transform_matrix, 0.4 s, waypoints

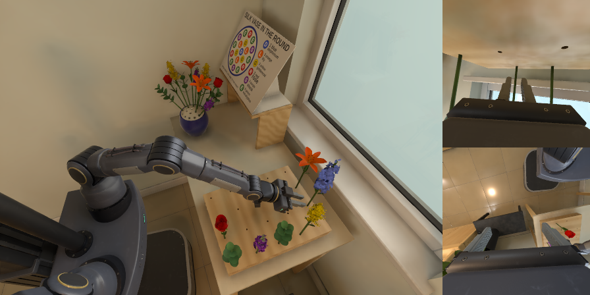R 282 -378 409, 0 0 -100, 0 100 0, 110. L 784 -17 46, 85 -19 -50, 22 98 0, 21. Base. Camera 458 -298 806, 8 63 -77, 98 -20 -6
right matrix: -1.000 0.000 -0.002 0.282 0.000 1.000 0.001 -0.378 0.002 0.001 -1.000 0.409; gripper: 0.110
left matrix: -0.487 0.216 0.846 0.784 0.107 0.976 -0.188 -0.017 -0.867 -0.001 -0.499 0.046; gripper: 0.021
base: 0.000 0.000 0.000

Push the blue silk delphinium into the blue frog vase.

right matrix: -1.000 0.000 -0.002 0.282 0.000 1.000 0.001 -0.378 0.002 0.001 -1.000 0.408
left matrix: -0.487 0.216 0.846 0.812 0.107 0.976 -0.188 -0.022 -0.867 -0.001 -0.499 0.034
